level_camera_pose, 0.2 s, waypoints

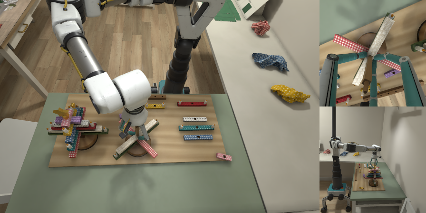R -38 617 237, 0 100 -3, -66 2 75, 11, tips 0 -22 198, 6 5 196, -3 5 197. Base. Camera 740, 8 85 51, 100 -9 0
R490654309500600497434502575011t500500500i500500500m500500500 B500500500

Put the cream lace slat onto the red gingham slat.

R491656309500600497434502575030t500539484i489473490m510471489
